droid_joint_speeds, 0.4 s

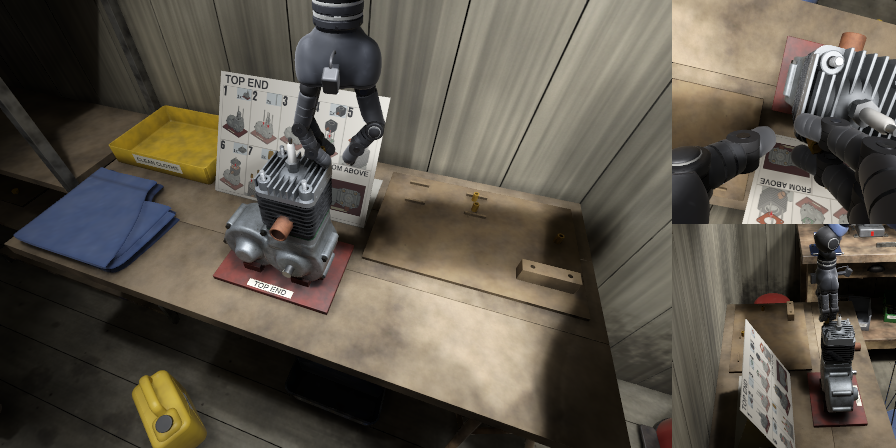R joints 129 12 -102 115 -70 34 102, 564 105 298, -2 -1 -100, -4 100 -1, 14, tips 0 -19 177, 15 18 179, -15 17 178. Torso joints 611. Base. Camera 133 14 606, 66 15 -74, 21 -98 0

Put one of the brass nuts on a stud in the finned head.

[0.04, 0.01, -0.03, 0.04, 0.09, 0.03, 0.91, 0.91, 0.000, 0.000, 0.000, 0.000, -0.003, -0.002, 0.000, 0.000, 0.000, -0.001, 0.000, 0.000, 0.000]
